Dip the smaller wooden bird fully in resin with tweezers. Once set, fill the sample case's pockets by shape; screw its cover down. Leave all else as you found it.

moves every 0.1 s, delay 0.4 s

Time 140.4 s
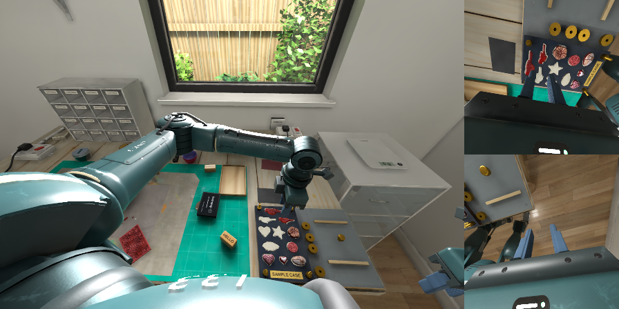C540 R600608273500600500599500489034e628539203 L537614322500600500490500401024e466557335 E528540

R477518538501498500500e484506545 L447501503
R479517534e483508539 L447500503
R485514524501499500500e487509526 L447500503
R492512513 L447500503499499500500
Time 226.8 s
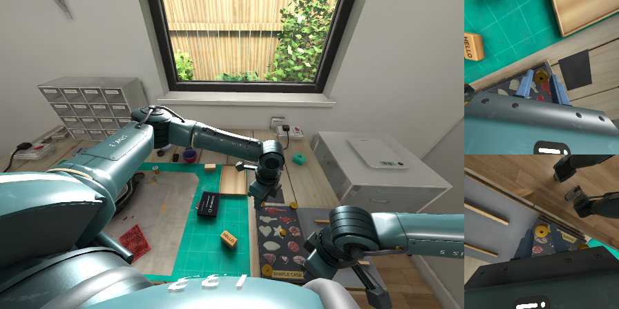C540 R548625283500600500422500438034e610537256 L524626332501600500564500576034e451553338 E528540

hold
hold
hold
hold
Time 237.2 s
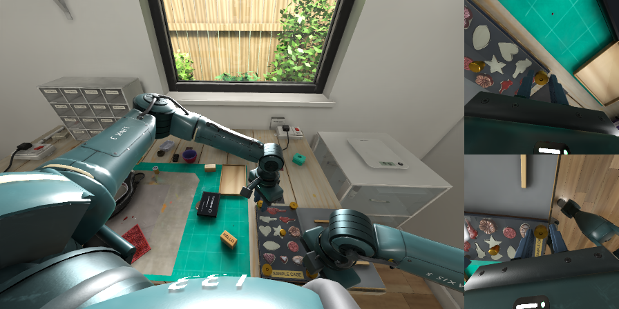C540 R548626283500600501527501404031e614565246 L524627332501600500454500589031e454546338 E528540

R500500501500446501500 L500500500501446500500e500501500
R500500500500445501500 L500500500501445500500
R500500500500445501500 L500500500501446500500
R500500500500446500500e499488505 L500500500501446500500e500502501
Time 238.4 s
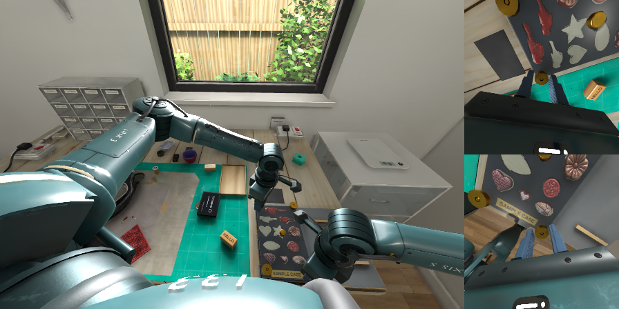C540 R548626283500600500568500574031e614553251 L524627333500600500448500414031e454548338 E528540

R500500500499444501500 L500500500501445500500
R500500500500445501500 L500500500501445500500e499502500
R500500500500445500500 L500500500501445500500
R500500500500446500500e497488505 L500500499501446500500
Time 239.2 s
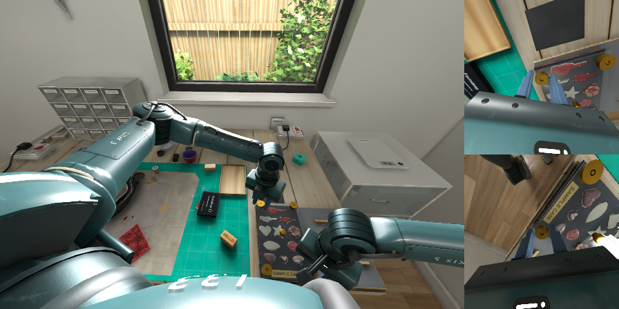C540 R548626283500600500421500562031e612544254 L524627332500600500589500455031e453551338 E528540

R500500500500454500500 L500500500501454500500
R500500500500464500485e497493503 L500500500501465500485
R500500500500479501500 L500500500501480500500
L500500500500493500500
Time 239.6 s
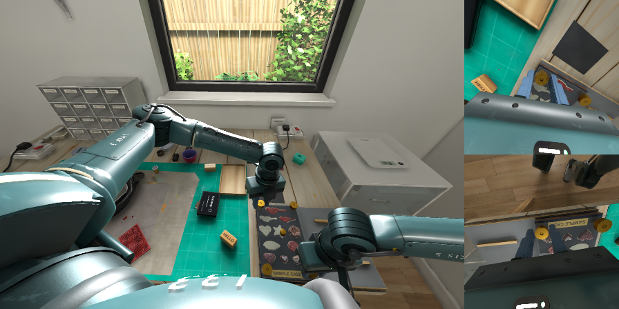C540 R548626283500600500401500485031e611540256 L524626332500600500594500535031e452552338 E528540

R501501499500499500500
L500500500500500500500
hold
R501501500499500500490
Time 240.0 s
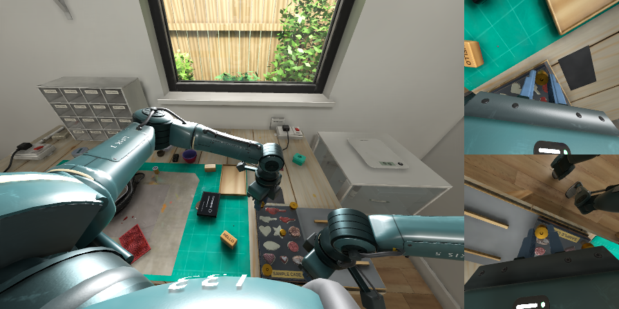C540 R548626283499600501417500444024e610538257 L524627332500600500570500571024e452554337 E528540

hold
R500501500500501499500
hold
R501501500500500500500
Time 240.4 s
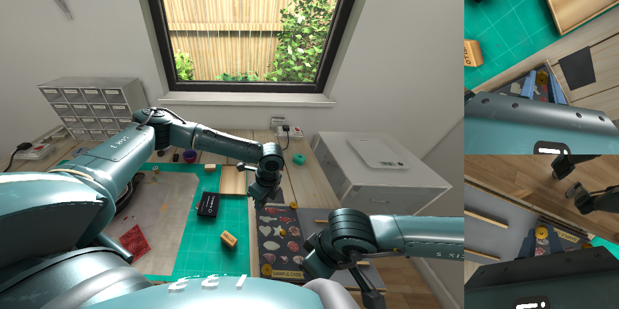C540 R548626283499600501417500444024e610538257 L524627332500600500570500571024e452554337 E528540

hold
hold
R500501500500514500500 L500500500500514500500
R500501500500529500500 L500500500499529500500
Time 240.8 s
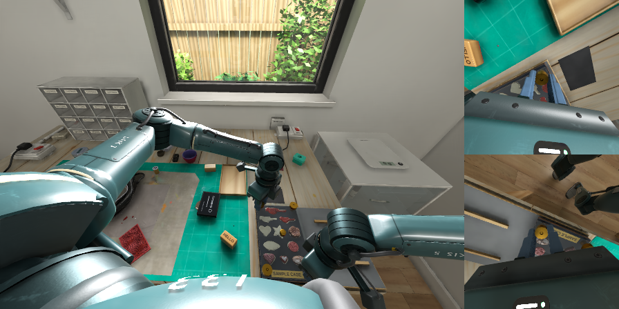C540 R548626283500600500417500444024e610538257 L524627332500600500570500571024e452554337 E528540

R500501500500542499500 L500500500499541500500e501493501
R500501500500551499500 L500500500499550500500
R500501500501555499500e502508498 L500500500499554501500
R500501500501555499500 L500500500499555501500
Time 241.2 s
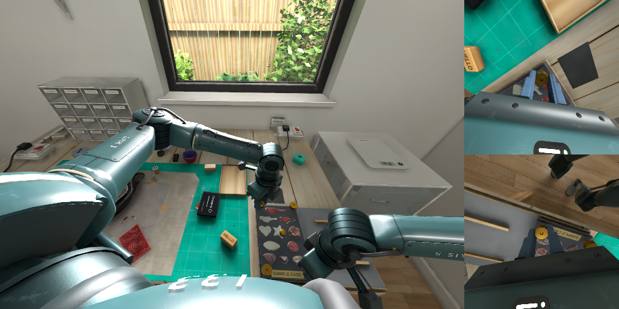C540 R548626283499600500410500456023e610538257 L524627332500600500580500560024e452554337 E528540

R500501500500555499500 L500500500498554501500
R500501500500555499500 L500500500498554501500e501494501
R500501500500555499500e502506498 L500500500499555500500
R500501500500555499500 L500500500499555500500
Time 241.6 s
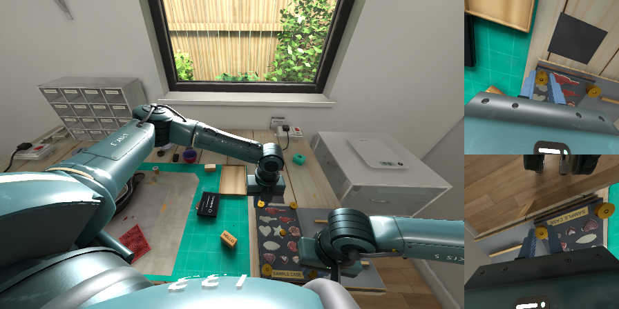C540 R548626283500600500404500529023e611541255 L524627332501600500600499490024e452552338 E528540

R500501499500554499500 L500500500499555500500
R500501499500555499500 L500501500499555500500
R500501499500555499500 L500501500499555500500e502497500
R500501499500555499500 L499500500499555500490
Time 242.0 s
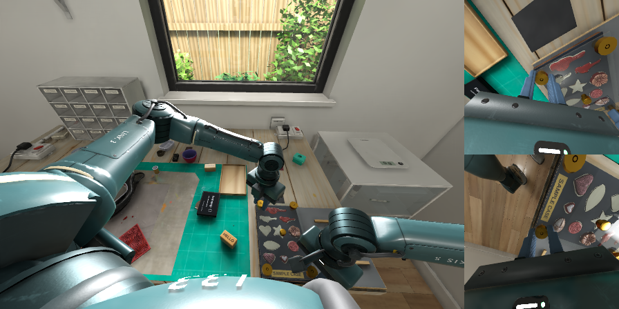C540 R548626283499600500457499590023e612545254 L524627332501600500561499421024e453550338 E528540

R500501499500554499500 L499500501499554500500
R500501499500555499500 L499501501498555500500e502497500
R500501499500555499500 L499501501498555501500
R500501499500555499500e501510497 L499501501499554501500
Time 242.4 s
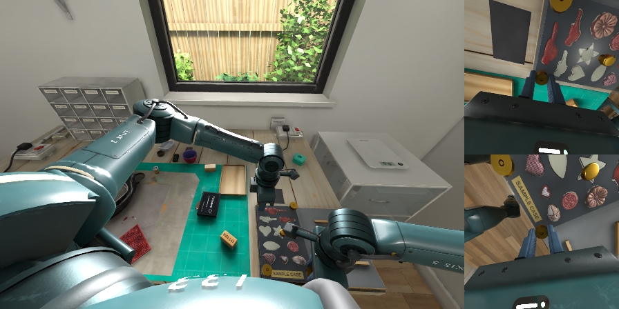C540 R548627283500600501537500593023e613550252 L524628332500600500483500401023e454550338 E528540

R500501499500555499500 L499501501499554501500e503498500
R500501499500555499500 L499501501498555501500
R500501499500554499500 L499501501498555501500
R500501499500555499500 L499501501499555501500e502496501
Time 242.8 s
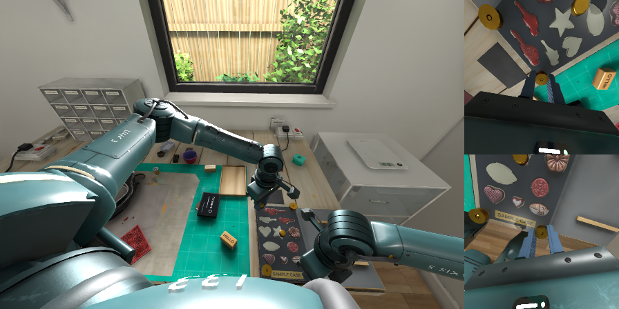C540 R548627283499600501593500536023e614555250 L524628332501600500416501446023e454549338 E528540

R500501499499555499500e499512498 L499501501499554501500
R500501499499553499500 L499501501499553501500
R500501499499546499500 L499501501499546501500
R500501499499535499510 L499501501499535500510
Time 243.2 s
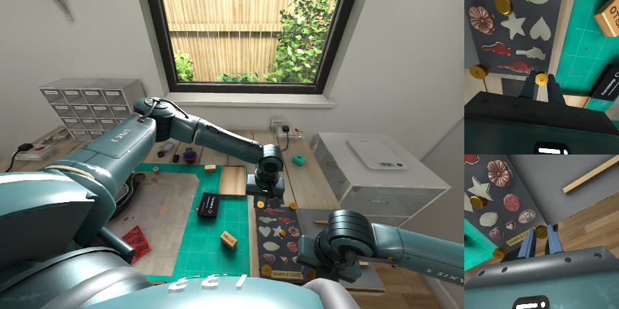C540 R548627283499600501590501456023e614559248 L524628332501600500403501525023e454548338 E528540

R500501499499520499508 L499500501499520500508
R499500500500505499500 L500500500500505500500
R500500500500488500500 L501500500500488500500
R500500500500472500500 L501500499500473500500
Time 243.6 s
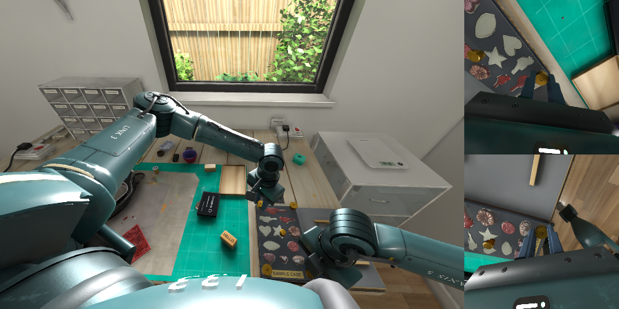C540 R548626283499600501538501407023e614563247 L524627332501600500444500583024e455545338 E528540

R500500500500459500500e501488505 L500500500501459500500e501500500
R500500500499450501500 L500500500501450500500
R501500500499446501500 L500500500501446500500
R500500500500446501500 L500500500501445500500e499501500
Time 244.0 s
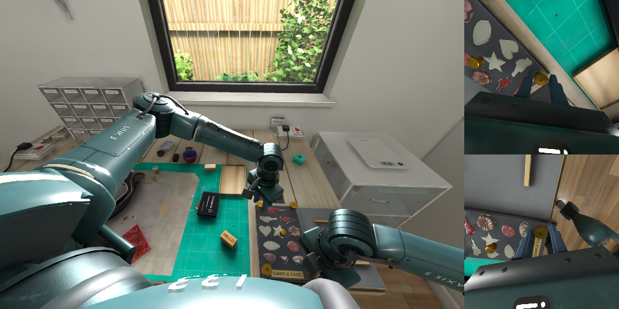C540 R548627283500600500540501408031e614565246 L524627333501600500442501582031e454546338 E528540

R500499500500445501500 L500500500501445500500
R500499501500446501500e499488505 L500500500501446500500
R500500500500446500500 L500500500501446501500
R500500500500445501500 L500500500501445500500
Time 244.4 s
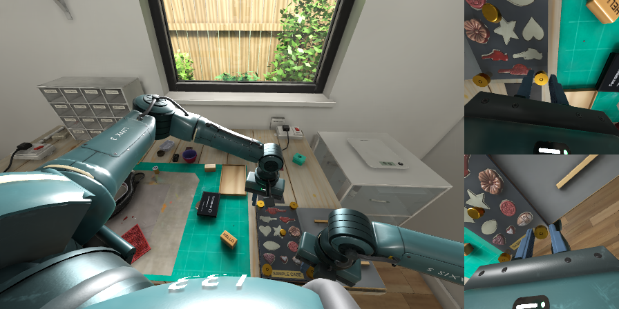C540 R548627283500600500592500460031e614560248 L524627332501600500402501520031e454547338 E528540

R500500500500445501500e499488504 L500500499501446500500e500501500
R500500501500444501500 L500500500501445500500
R500500500500446501500 L501500500501445500500
R500500500500446500500 L500501500501445500500e498502500
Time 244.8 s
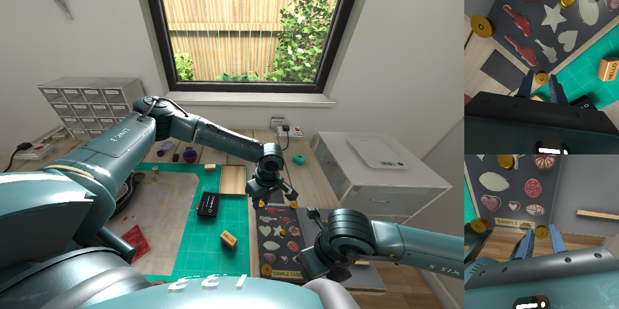C540 R548627283500600500592500540031e614555250 L524627333500600500418500443031e454548338 E528540

R500500500500446500500 L500500500501446500500
R500500500499445500500 L500500500501445500500
R500500500499445501500e497487505 L500500500501445500500
R500500500500446501500 L500500500501446500500
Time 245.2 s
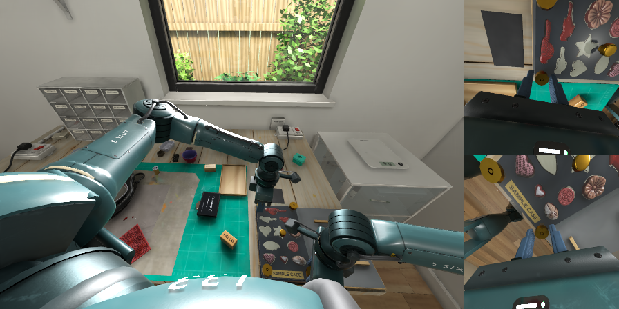C540 R548627283500600500533500594031e614551252 L524627332500600500487500401031e453549338 E528540

R500500500500445501500 L500500500501445500500e499501500
R500500500500445500500 L500500500501445500500
R500500500500445500500 L500500500501445500500
R500499501499445500500 L500500500501445500500
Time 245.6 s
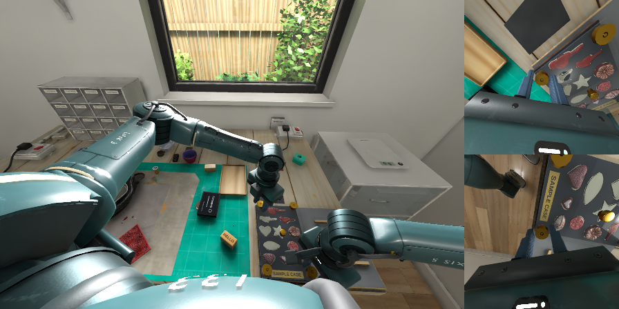C540 R548627283500600500453500588031e612546254 L524627332500600500564500423031e453551338 E528540

R500500500499445501500 L500500500501445500500e498502500
R500500500500446501500e497489503 L500500500501446500500
R501500500500454500500 L500500499501454500500
R500500500500465500485 L500500500501465500485
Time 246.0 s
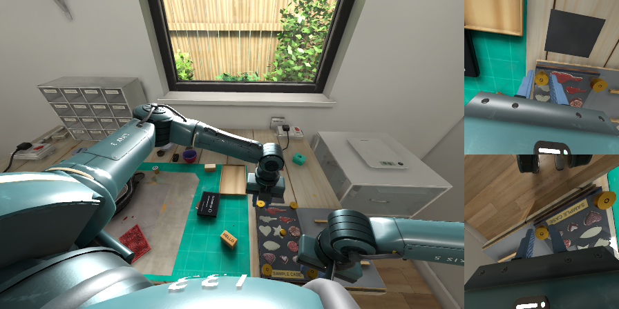C540 R548626283500600501403500526031e612542255 L524627333500600500600500494031e453552338 E528540

R500500500500480500500 L500500500500480500500
R500500500500493500500 L500500500500493500500
hold
hold
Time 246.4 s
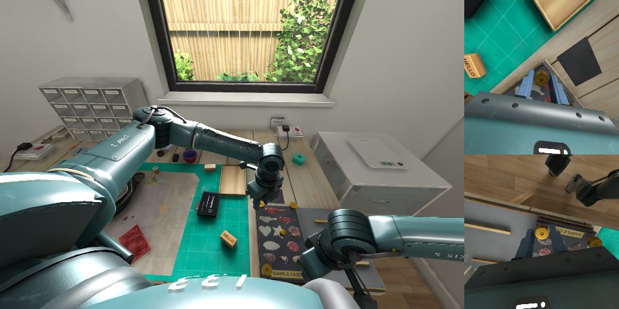C540 R548627283500600500411500454031e610538257 L524627332500600500578500562031e452553338 E528540

hold
hold
R500500500500513500500 L500500500500513500500
R500500500500528500500 L500500500499528500500
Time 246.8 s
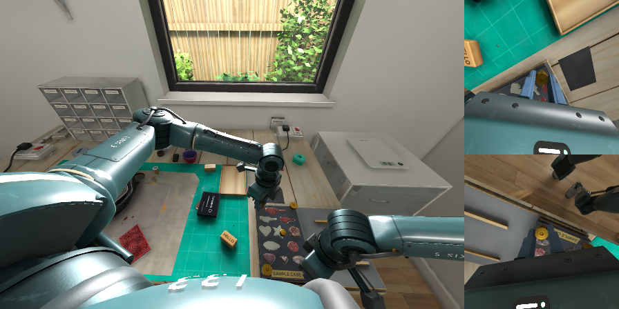C540 R548627283500600501417500444024e610538257 L524627332500600500570500571024e452554337 E528540

R500500500500540500500 L500500500499540500500
R500500500500548499500 L500500500499548500500e502493501
R500500500500552499500 L500500500499552500490
R500500500500552499500e502506499 L500500500499552501500
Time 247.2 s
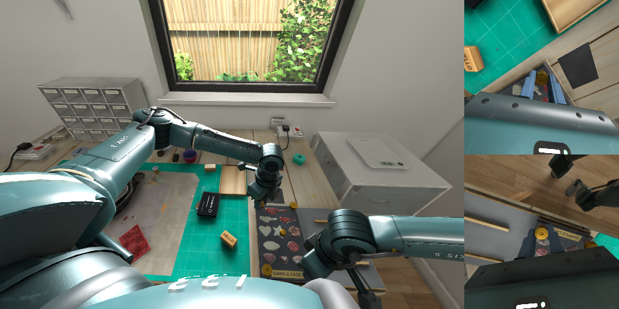C540 R548627283500600500410500456024e610538257 L524627332501600500579500561024e452554337 E528540

R500500500500553499500 L500500500498553501500
R500500500500553499500 L500500500498553501500
R500500500501553499500 L500500500499553501500e503497500
R500500500501552499500 L500500500499552500500
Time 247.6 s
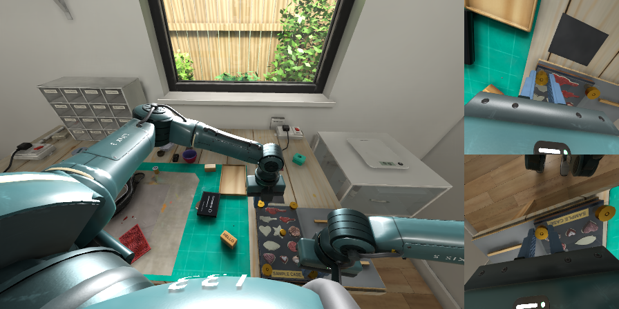C540 R548626283500600500403500526024e611542256 L524627332501600500600499494023e452552338 E528540

R500500500500553499500 L500500500499553500500e501494501
R500501500500552500490e502507497 L500500500499552500500
R500501500500552500500 L500500500499552501500
R500501499500553499500 L500500500498553501500
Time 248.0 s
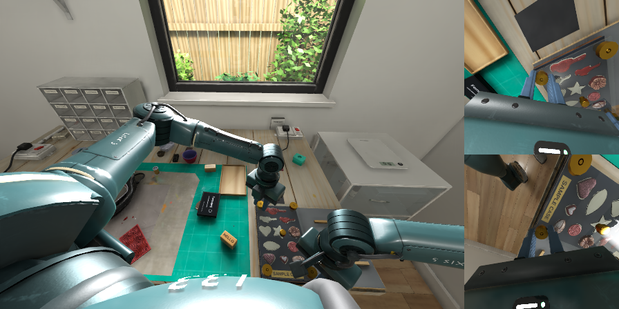C540 R548627283500600501451499587024e612546254 L524628332501600500565500424023e453551338 E528540

R500501499500553499500 L500500500498553500500
R500501499500553499500 L500500500498553500500
R500501499500552499500 L500500500498552500500e502497500
R500501499500553499500 L499500500498553500500
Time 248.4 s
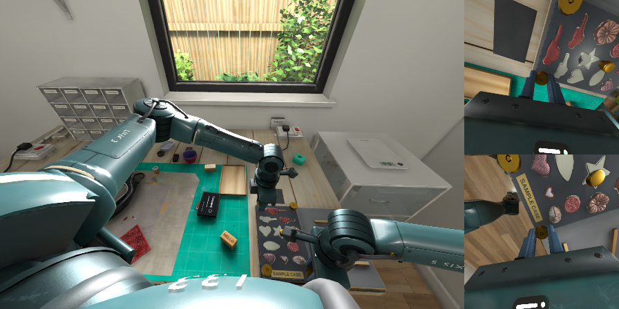C540 R548627283499600500527500596023e613549253 L525628332500600500492500400023e454549338 E528540

R500501499500552499500 L499500501499552501500
R500501499500552499500e500509498 L499500501499552501500e502497500
R500501499500553499500 L499500501499553501500
R500501499500553499500 L499500500499553501500
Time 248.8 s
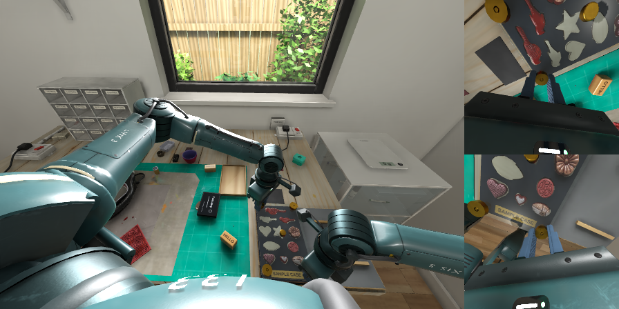C540 R548627283499600500588500547023e614554251 L524628332501600500423501436023e454549338 E528540

R500501499500553499500 L499500500498553501500e503497500
R500501499499553499500 L499500501498554501500
R499501499499553499500e499509498 L499500501499553501500
R500500500500500500500 L500500500500500500500
